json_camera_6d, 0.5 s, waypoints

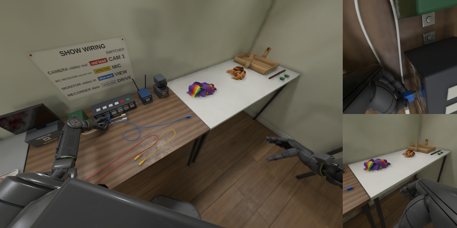R 389 136 452, -58 27 76, 49 -64 60, 81, tips 13 -10 103, 18 89 104, 3 90 105, -11 90 102, -24 88 86. L -428 31 767, 51 -58 64, 2 -73 -68, 4, tips 12 -29 104, 20 -46 106, 5 -46 105, -8 -34 49, -15 -29 50. Base. Camera 638, 0 -65 -76
{"right": {"position": [0.389, 0.136, 0.452], "rotation": [-0.650, -0.722, -0.238, 0.487, -0.636, 0.599], "gripper": 0.081, "thumb": [0.013, -0.010, 0.103], "index": [0.018, 0.089, 0.104], "middle": [0.003, 0.090, 0.105], "ring": [-0.011, 0.090, 0.102], "little": [-0.024, 0.088, 0.086]}, "left": {"position": [-0.428, 0.031, 0.767], "rotation": [-0.860, -0.361, 0.360, 0.022, -0.732, -0.680], "gripper": 0.004, "thumb": [0.012, -0.029, 0.104], "index": [0.020, -0.046, 0.106], "middle": [0.005, -0.046, 0.105], "ring": [-0.008, -0.034, 0.049], "little": [-0.015, -0.029, 0.050]}, "base": [0.000, 0.000, 0.000]}

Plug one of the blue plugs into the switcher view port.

{"right": {"position": [0.389, 0.136, 0.453], "rotation": [-0.650, -0.722, -0.237, 0.487, -0.635, 0.599], "gripper": 0.081, "thumb": [0.013, -0.010, 0.103], "index": [0.018, 0.089, 0.104], "middle": [0.003, 0.090, 0.105], "ring": [-0.011, 0.090, 0.102], "little": [-0.024, 0.088, 0.086]}, "left": {"position": [-0.432, 0.022, 0.771], "rotation": [-0.861, -0.362, 0.358, 0.023, -0.730, -0.683], "gripper": 0.000, "thumb": [0.020, -0.069, 0.078], "index": [0.015, -0.022, 0.093], "middle": [0.003, -0.027, 0.092], "ring": [-0.008, -0.033, 0.049], "little": [-0.015, -0.030, 0.050]}, "base": [0.000, 0.000, 0.000]}
